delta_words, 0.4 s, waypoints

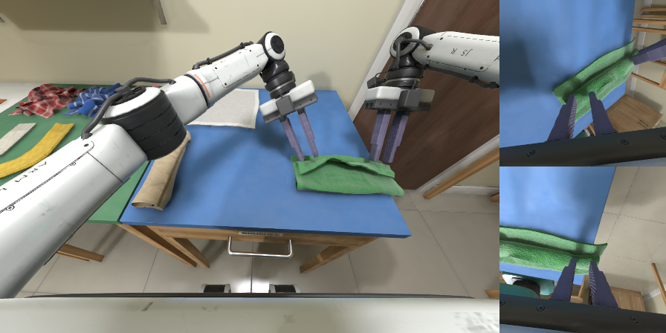R 348 338 299, -7 81 -59, 100 5 -4, 26. L 155 335 308, 44 75 -49, 83 -55 -10, 26. Base. Head 0 52. Camera 1180, 0 78 62, 100 0 0

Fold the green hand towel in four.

R away 2 tipaway 1 L away 2 tipaway 1 B500500500 E501500
